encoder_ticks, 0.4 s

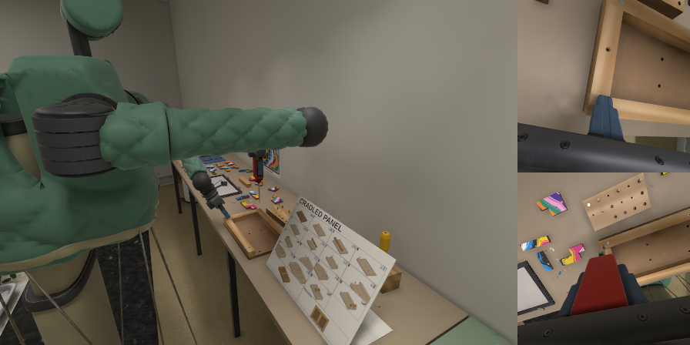R joints 86 -7 -101 86 86 -79 93, 612 358 1052, 0 0 -100, 3 -100 0, 42. L joints 59 77 -115 136 6 -47 104, 438 331 854, 47 -18 -86, 9 -96 25, 0. Torso joints 850. Base. Camera 250 -824 1515, 27 89 -36, 95 -31 -3
3030,1968,903,3032,3032,1145,3103,42,2719,2924,739,3591,2116,1514,3228,0,850,0,0,2048

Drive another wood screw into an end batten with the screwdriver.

3032,1973,891,3146,3017,1147,3214,32,2720,2921,738,3587,2123,1515,3226,0,847,0,0,2048
